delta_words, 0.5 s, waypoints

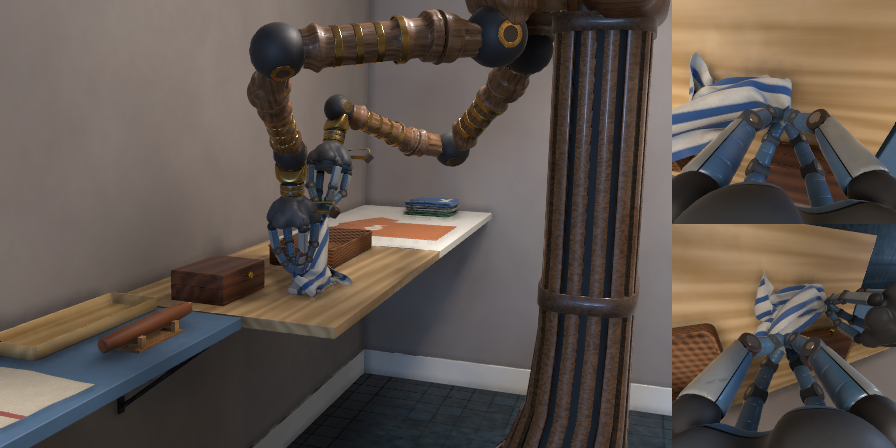R -31 292 2144, -14 92 -36, -89 -27 -36, 2, tips 0 -11 180, 9 -1 181, 2 10 180, -12 1 180. L -93 412 1951, 5 99 14, 41 11 -90, 4, tips 0 12 180, 13 1 181, -1 -12 182, -13 0 181. Base. Camera 494, 0 16 99, 100 -1 0

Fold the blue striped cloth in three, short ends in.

R right 14 up 36 away 14 tipaway 0 close 2t500531477i456501462m498457464r546499464 L left 8 up 119 near 19 tipnear 6 tipleft 2 close 4t500468476i453499462m501548461r545500463 B500500500
